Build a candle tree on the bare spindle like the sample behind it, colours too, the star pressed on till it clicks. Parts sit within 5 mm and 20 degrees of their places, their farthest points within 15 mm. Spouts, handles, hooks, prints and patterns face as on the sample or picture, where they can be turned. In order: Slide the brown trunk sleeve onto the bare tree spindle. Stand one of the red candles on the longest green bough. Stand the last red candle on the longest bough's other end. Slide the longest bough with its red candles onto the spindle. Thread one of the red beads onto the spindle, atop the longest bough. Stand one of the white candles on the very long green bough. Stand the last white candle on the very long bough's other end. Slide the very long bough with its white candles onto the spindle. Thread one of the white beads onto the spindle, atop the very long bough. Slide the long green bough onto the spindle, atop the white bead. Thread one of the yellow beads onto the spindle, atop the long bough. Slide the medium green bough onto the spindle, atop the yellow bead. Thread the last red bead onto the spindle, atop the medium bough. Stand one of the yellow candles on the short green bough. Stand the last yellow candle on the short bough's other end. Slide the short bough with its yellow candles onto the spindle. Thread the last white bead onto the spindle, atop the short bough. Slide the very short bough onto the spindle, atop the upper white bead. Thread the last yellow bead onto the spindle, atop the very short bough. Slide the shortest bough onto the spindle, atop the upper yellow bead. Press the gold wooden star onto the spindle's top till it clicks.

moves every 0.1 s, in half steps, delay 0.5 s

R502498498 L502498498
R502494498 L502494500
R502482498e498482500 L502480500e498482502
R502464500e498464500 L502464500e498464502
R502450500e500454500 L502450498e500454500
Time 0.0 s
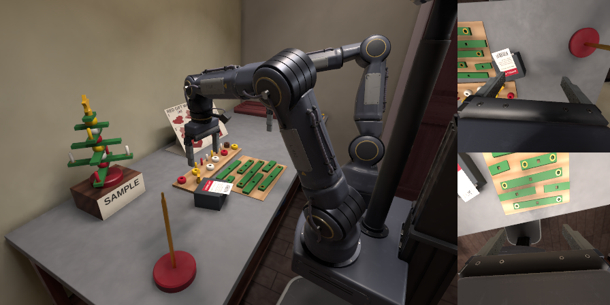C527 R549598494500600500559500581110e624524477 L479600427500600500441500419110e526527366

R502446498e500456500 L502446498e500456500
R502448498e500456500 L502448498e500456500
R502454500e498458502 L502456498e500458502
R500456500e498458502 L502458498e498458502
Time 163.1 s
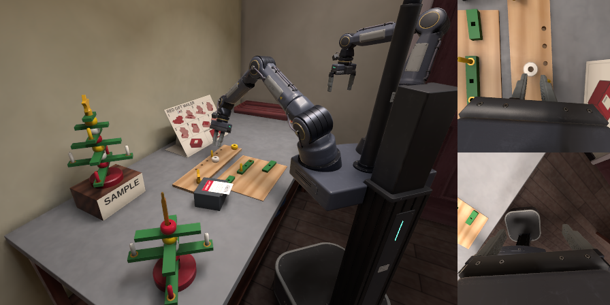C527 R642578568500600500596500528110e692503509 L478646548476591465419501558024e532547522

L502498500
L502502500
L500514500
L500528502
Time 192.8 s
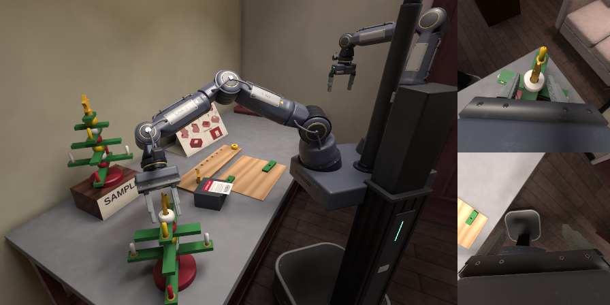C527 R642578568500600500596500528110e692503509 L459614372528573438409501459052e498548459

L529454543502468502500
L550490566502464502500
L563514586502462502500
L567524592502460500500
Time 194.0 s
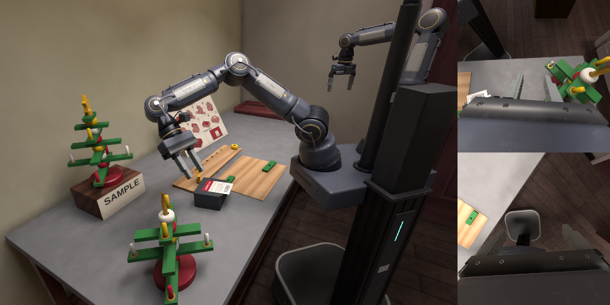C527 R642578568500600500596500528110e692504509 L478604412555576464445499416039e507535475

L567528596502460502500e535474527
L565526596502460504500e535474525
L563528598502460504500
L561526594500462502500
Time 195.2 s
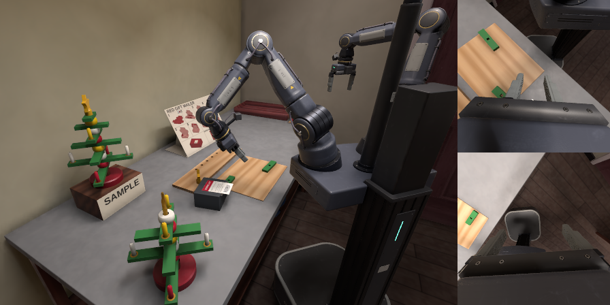C527 R642578568500600500596500528110e692503509 L518623472559579516527499404039e529520492

L557526592500462504500e541488519
L557528592500462502500e539494523
L555534590500462502500e533504531
L551544584500464502500e525518545
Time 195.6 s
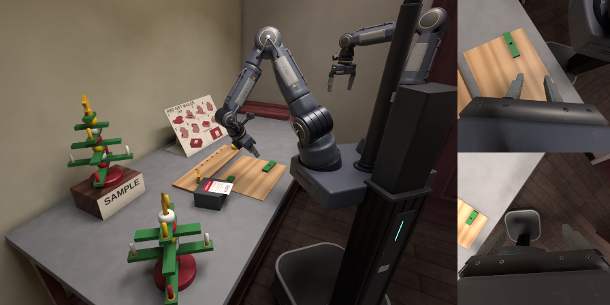C527 R642578568500600500596500528110e692504509 L531629492551580531553499415039e538516495

L540562565500472502500e504546568
L529578543500480502500e487572582
L515572522
L504552508
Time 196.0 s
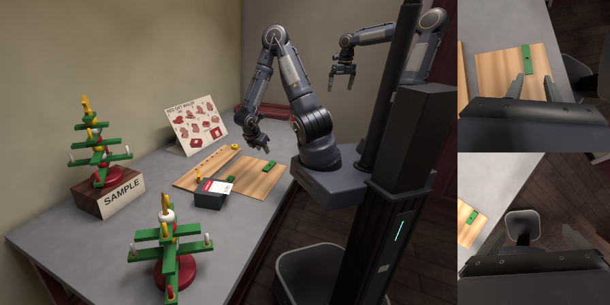C527 R642578568500600500596500528110e692504509 L543635511539581543574500433039e546515501

L500526500502500500500
hold
hold
L500498500
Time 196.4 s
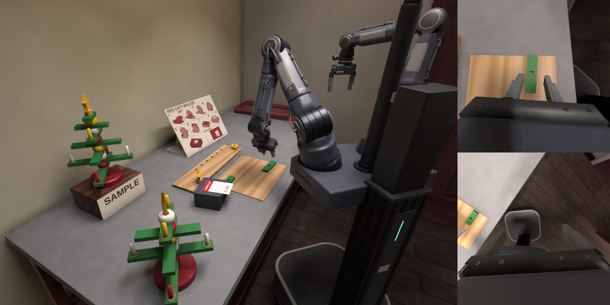C527 R642578568500600500596500528110e692504509 L549649521532582547583500445039e545527515

L500502500
L498516500
L496534502
L496542502
L498544500
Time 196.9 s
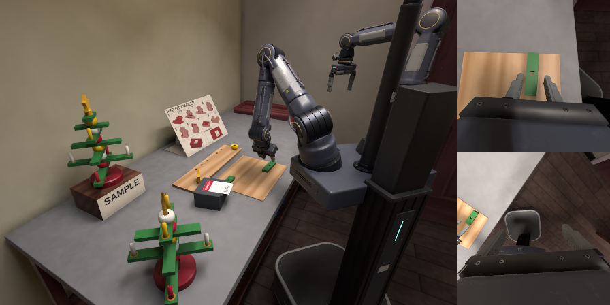C527 R642578568500600500596500528110e692503509 L549653522532582548583500445039e543532518

L500538498
L500530498
L500516498
hold
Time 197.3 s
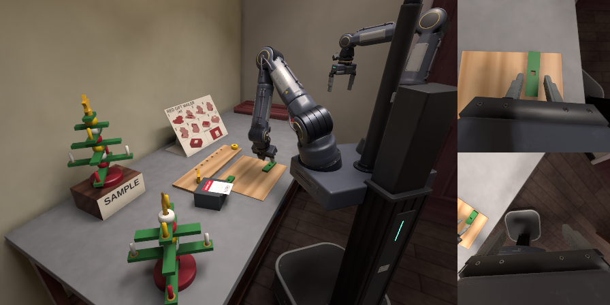C527 R642578568500600500596500528110e692504509 L549658522532582548583500445039e541538521

hold
L502498498500500500460
hold
hold
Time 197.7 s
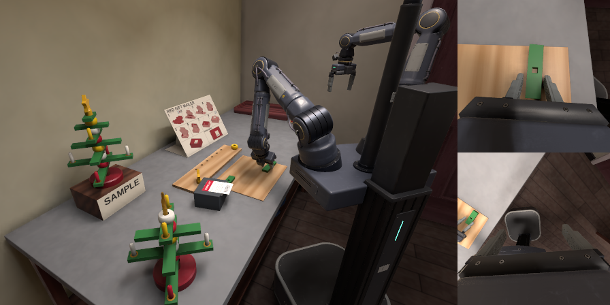C527 R642578568500600500596500528110e692503509 L549665522532582548583500445039e538546525

hold
hold
hold
hold
hold
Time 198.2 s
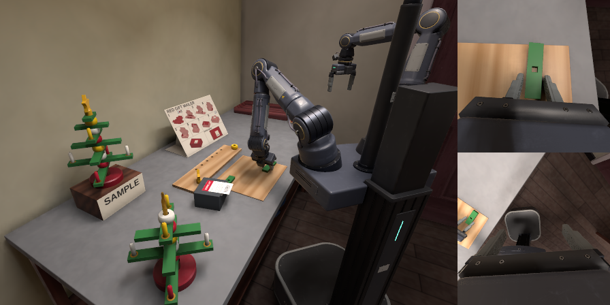C527 R642578568500600500596500528110e692503509 L549665522532582548583500445030e538546525

hold
hold
L498500498
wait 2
L502478498e514478496
L500456494500498500500
L485434480500490500500
L463426465500480500500
L442428452500470500500
L428436440500462500500e480440427
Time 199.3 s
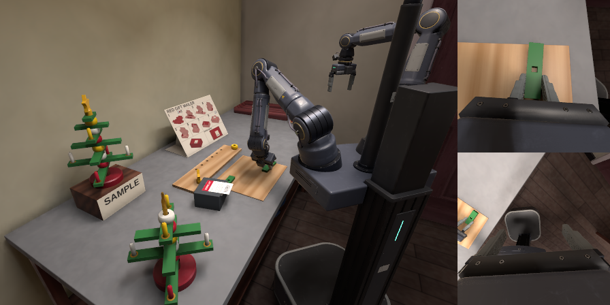C527 R642578568500600500596500528110e692504509 L548664522532582548583500445029e539545524

L422442437500460500500e484448428
L420442437500460500500e492448424
L422442437500460500500e502448424
L422442437500460500500e510452428
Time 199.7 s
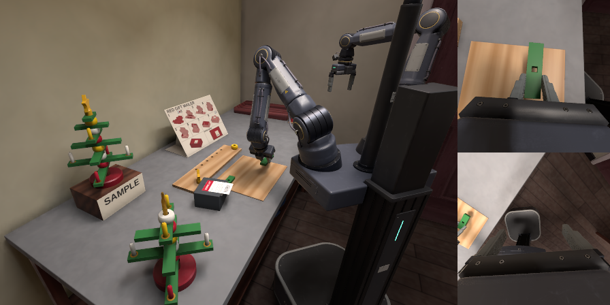C527 R642578568500600500596500528110e692503509 L541650516525582552590500456029e538529512

L422442437500460500500e518456433
L422442437500462500500e522462441
L422440435500460502500e526466449
L422442437500460502500e525474463
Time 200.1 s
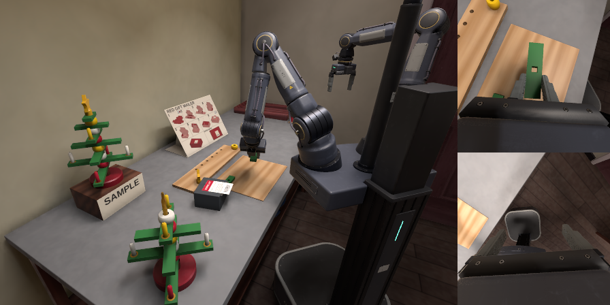C527 R642578568500600500596500528110e692504509 L525638503509582557599500484029e536518497

L422442435500460500500e521484479
L424444430500460500500e514492494
L430446428500460500500
L431448424500460500500
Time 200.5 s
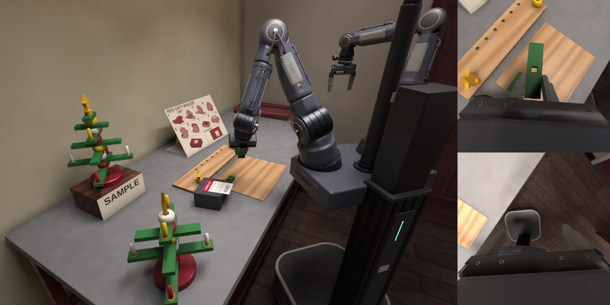C527 R642578568500600500596500528110e692503509 L508625490493582557599500513029e540510484

L437450422500460502500
L443454420500460502500
L447456414500458500500
L451460410500458500500
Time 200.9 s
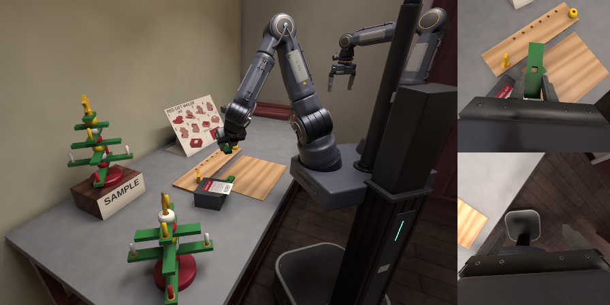C527 R642578568500600500596500528110e692503509 L492614476477582552591500541029e543507481

L457462407500460502500
L461464403498460502500
L467468399498460500500
L473472399500460500500
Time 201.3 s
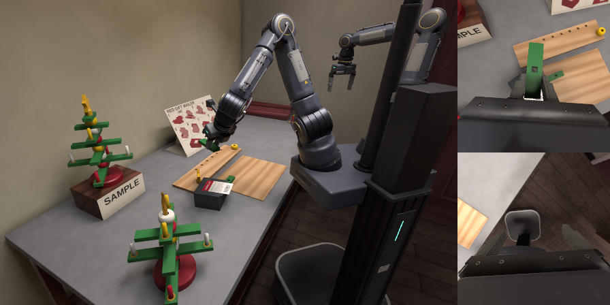C527 R642578568500600500596500528110e692503509 L479604460463582543575499566029e541508480

L479474395500460500500
L482478391500460502500e483502463
L486480390500460502500
L490482386500460500500
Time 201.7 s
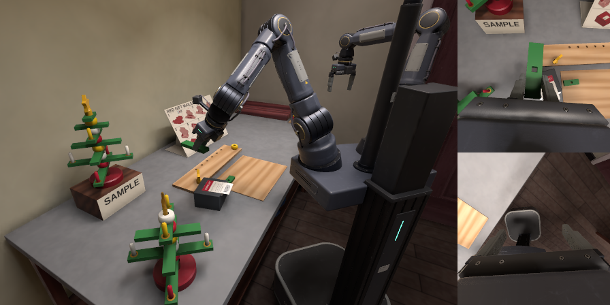C527 R642578568500600500596500528110e692503509 L470597440452582530553500585029e538508476

L496486384498460500500
L500488380498460500500e453528476
L502488382500460500500e441538480
L504490390500462500500e441542478
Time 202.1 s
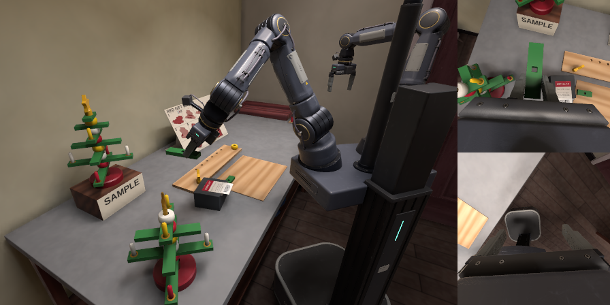C527 R642578568500600500596500528110e692503509 L465592418445582516527500596029e535509467

L505490412498470500500
L504494440498480502500
L503494468
hold
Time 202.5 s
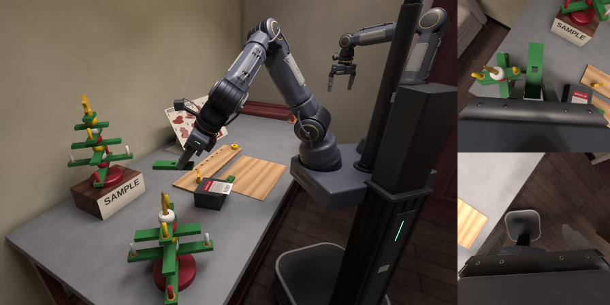C527 R642578568500600500596500528110e692503509 L464590394443582500499500600029e526514461

L502498500500500500500
hold
L502498496
L497500482
